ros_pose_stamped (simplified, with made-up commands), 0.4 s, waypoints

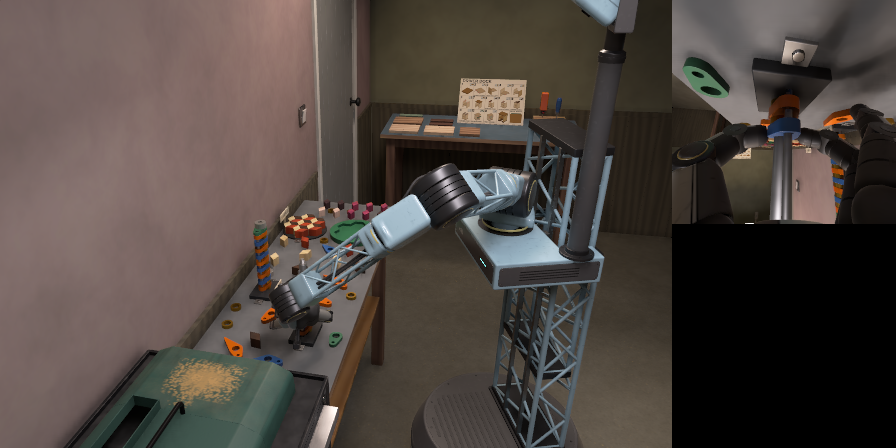R 676 90 55, -15 -73 -67, 98 -21 1, 34, tips 0 -31 157, 30 95 176, 0 26 160, -30 95 176. Base. Camera 708 1483 1017, -8 -90 -43, -99 10 -2
pose: {position: {x: 0.6760, y: 0.0898, z: 0.0555}, orientation: {x: 0.714, y: 0.571, z: -0.313, w: 0.259}}
gripper: {position: 0.0345}
thumb: {thumb_x: 0.0000, thumb_y: -0.0314, thumb_z: 0.1575}
index: {index_x: 0.0303, index_y: 0.0949, index_z: 0.1762}
middle: {middle_x: 0.0000, middle_y: 0.0263, middle_z: 0.1602}
ring: {ring_x: -0.0303, ring_y: 0.0948, ring_z: 0.1757}
base: {forward: 0.0000, left: 0.0000, turn_left: 0.000}

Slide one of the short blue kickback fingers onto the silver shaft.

pose: {position: {x: 0.6760, y: 0.0902, z: 0.0554}, orientation: {x: 0.713, y: 0.570, z: -0.315, w: 0.259}}
gripper: {position: 0.0411}
thumb: {thumb_x: 0.0000, thumb_y: -0.0348, thumb_z: 0.1576}
index: {index_x: 0.0303, index_y: 0.0969, index_z: 0.1752}
middle: {middle_x: 0.0000, middle_y: 0.0301, middle_z: 0.1601}
ring: {ring_x: -0.0303, ring_y: 0.0968, ring_z: 0.1747}
